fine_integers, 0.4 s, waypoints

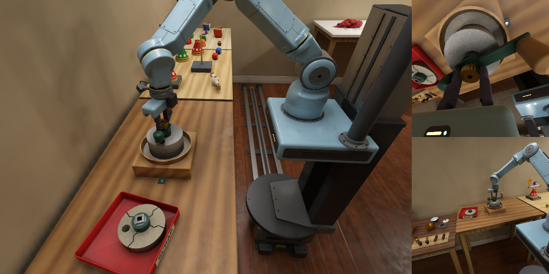R 564 210 164, 1 0 -100, -31 -95 0, 33. Base. Camera 383 767 557, 7 -77 -64, -100 -8 -2
56429,21007,16422,-31008,4989,-163,3332,0,0,0

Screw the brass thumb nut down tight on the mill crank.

55635,21858,16515,-26833,16208,-121,2567,4,-8,-1
